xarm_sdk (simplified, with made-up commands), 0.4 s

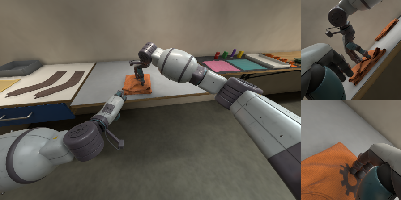R 932 -29 835, 2 0 -100, 96 27 2, 90, tips 21 2 153, 30 113 155, 6 113 155. L 649 94 844, 67 0 -74, -69 37 -62, 70, tips 21 -13 153, 30 -103 154, 6 -103 155. Base. Head -8 42. Camera 263 -12 1226, 74 -11 -67, -14 -99 0
right.set_servo_cartesian([931.7, -29.4, 834.8, 179.1, 0.3, 105.5])
right.set_gripper_position(644)
right.move_thumb(20.9, 2.4, 153.1)
right.move_index(30.1, 113.0, 154.6)
right.move_middle(5.8, 113.0, 154.8)
left.set_servo_cartesian([649.1, 93.7, 844.2, -139.9, 14.4, -106.2])
left.set_gripper_position(501)
left.move_thumb(20.8, -12.6, 153.2)
left.move_index(30.0, -103.0, 154.4)
left.move_middle(5.6, -103.2, 154.7)
base.move(0.0, 0.0, 0.0)
head.move(-8.1, 42.0)

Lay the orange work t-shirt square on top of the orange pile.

right.set_servo_cartesian([932.1, -29.5, 831.4, 179.1, 0.3, 105.5])
right.set_gripper_position(646)
right.move_thumb(20.9, 2.3, 153.1)
right.move_index(30.0, 113.2, 154.5)
right.move_middle(5.8, 113.2, 154.8)
left.set_servo_cartesian([649.4, 94.1, 844.1, -140.0, 14.4, -106.2])
left.set_gripper_position(503)
left.move_thumb(20.9, -12.3, 153.2)
left.move_index(30.0, -103.2, 154.4)
left.move_middle(5.7, -103.3, 154.7)
base.move(-0.2, 0.0, 0.0)
head.move(-8.2, 42.0)
